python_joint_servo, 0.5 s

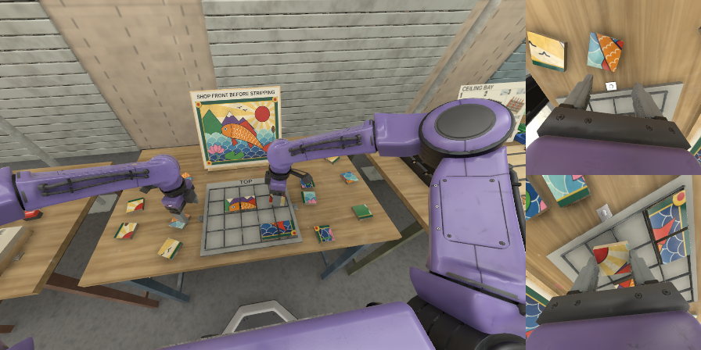R joints 123 25 45 102 -43 -70 4, 489 -121 67, -1 -1 -100, -95 31 0, 55. L joints 121 43 46 108 -53 -74 -36, 482 199 58, 0 -1 -100, 94 -33 1, 70. Torso joints 742. Base. Camera 128 -12 605, 66 -10 -75, -15 -99 0
right.servo_j([2.148, 0.440, 0.790, 1.782, -0.759, -1.219, 0.073])
right.gripper.move(0.055)
left.servo_j([2.116, 0.744, 0.803, 1.891, -0.917, -1.294, -0.623])
left.gripper.move(0.070)
torso.move(0.742)
base.move(0.000, 0.000, 0.000)

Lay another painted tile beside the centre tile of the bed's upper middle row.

right.servo_j([2.022, 0.319, 0.884, 1.641, -0.780, -1.240, -0.166])
right.gripper.move(0.046)
left.servo_j([2.098, 0.863, 0.748, 1.905, -0.995, -1.287, -0.771])
torso.move(0.741)
